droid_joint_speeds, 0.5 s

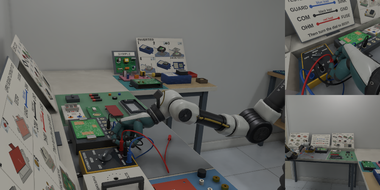R joints 20 16 91 11 -55 61, 619 -317 905, 50 46 -74, 70 -71 3, 1, tips 20 35 106, 19 57 108, 7 45 63, -10 43 56, -22 42 51. Torso joints 356. Base. Camera 858 456 1328, -35 -89 -29, -94 35 6

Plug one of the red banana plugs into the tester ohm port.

[0.00, 0.00, 0.05, -0.02, -0.04, 0.00, 1.00, -0.002, -0.012, 0.010, -0.003, 0.012, 0.011, 0.000, -0.002, 0.004, 0.000, -0.002, 0.004, 0.001, 0.000, 0.002, 0.000, 0.000, 0.000, 0.000]
